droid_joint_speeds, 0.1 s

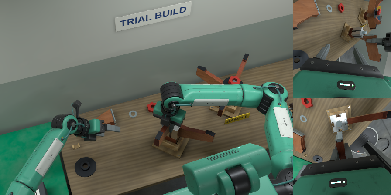R joints 77 25 -77 106 -99 100 124, 521 -42 1002, -1 1 -100, -70 -71 0, 18. L joints 61 55 -66 102 -70 59 11, 581 174 989, 4 -74 -67, -40 -63 67, 80. Torso joints 672. Base. Camera -244 327 2368, 55 -20 -81, -32 -95 2

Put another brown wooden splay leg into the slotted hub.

[0.00, 0.00, 0.00, 0.01, 0.00, 0.00, 0.01, 1.00, 0.04, -0.30, -0.10, -0.64, -0.47, 0.20, -1.37, 0.27, 0.000, 0.000, 0.000, 0.00]
